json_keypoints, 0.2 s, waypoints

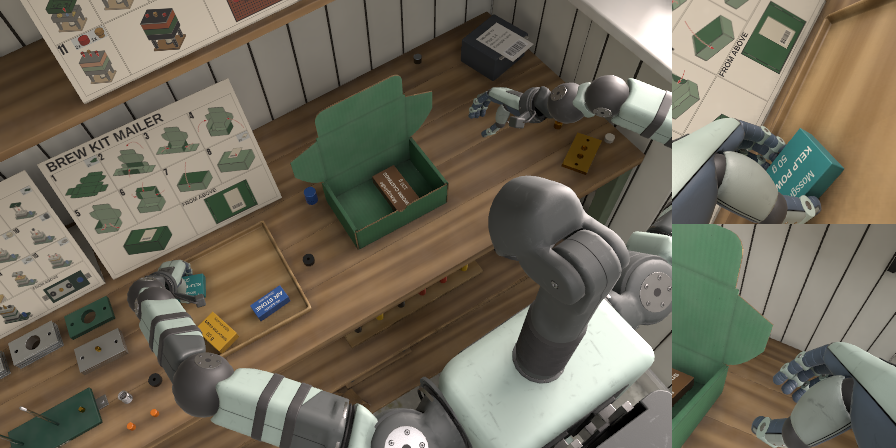R 518 -290 1029, 23 47 -85, 97 -20 15, 35, tips 12 16 104, 18 63 106, 4 63 105, -10 63 102. L 640 387 869, 0 0 -100, -89 45 0, 44, tips 14 -12 105, 17 -69 105, 4 -69 105, -11 -68 103. Base. Camera -81 284 2030, 49 -18 -85, -53 -84 -13
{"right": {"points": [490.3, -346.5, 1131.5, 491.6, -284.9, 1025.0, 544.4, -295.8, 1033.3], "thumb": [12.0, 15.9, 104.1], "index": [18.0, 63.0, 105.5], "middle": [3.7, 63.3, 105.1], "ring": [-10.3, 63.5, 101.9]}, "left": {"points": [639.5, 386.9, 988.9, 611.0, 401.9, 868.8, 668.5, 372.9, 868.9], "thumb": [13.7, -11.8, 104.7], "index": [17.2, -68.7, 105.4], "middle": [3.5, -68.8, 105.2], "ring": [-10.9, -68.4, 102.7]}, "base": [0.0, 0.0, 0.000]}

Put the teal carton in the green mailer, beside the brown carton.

{"right": {"points": [490.5, -346.6, 1131.4, 491.8, -284.9, 1024.9, 544.6, -295.8, 1033.2], "thumb": [12.2, 16.4, 104.1], "index": [18.0, 62.6, 105.5], "middle": [3.7, 62.7, 105.0], "ring": [-10.3, 62.9, 101.9]}, "left": {"points": [639.5, 386.9, 989.0, 617.7, 398.4, 869.0, 661.8, 376.2, 869.0], "thumb": [15.0, -42.6, 96.2], "index": [17.2, -48.8, 101.9], "middle": [3.6, -58.0, 103.2], "ring": [-10.0, -62.5, 101.8]}}
